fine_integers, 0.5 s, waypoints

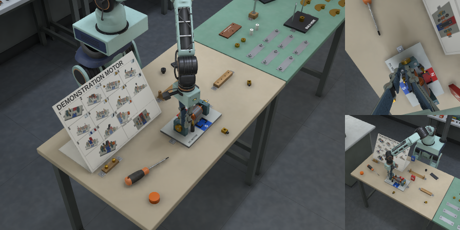R 559 -155 89, 0 0 -100, -97 23 0, 16. Base. Camera 1245 -1118 1301, -44 56 -71, 79 62 0
55875,-15533,8910,19428,-24659,-6,1580,0,0,0

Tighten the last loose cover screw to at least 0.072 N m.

55887,-15516,8882,29914,-9752,-2,1582,-2,-12,0
